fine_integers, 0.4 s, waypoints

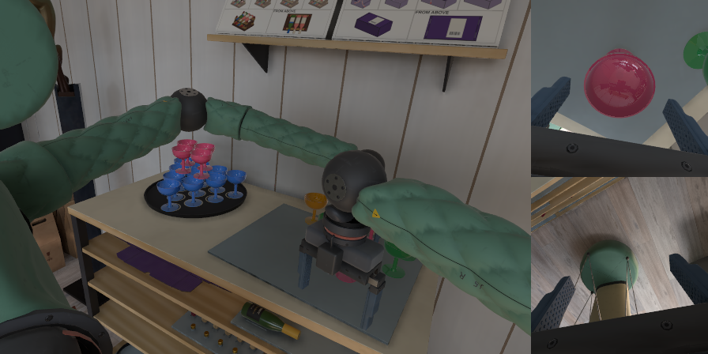R 482 -206 234, 0 0 -100, 0 -100 0, 110. L 837 -58 136, 0 0 -100, 52 -85 0, 108. Base. Camera 81 -407 611, 68 63 -37, 69 -72 6
48245,-20601,23441,31409,-1,-36,11000,83650,-5753,13590,-30216,-8560,-14,10819,0,0,0

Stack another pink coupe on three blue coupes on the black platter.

48252,-20605,23430,31399,0,-45,11000,83688,-5718,9999,-30205,-8469,40,9782,-1,5,4
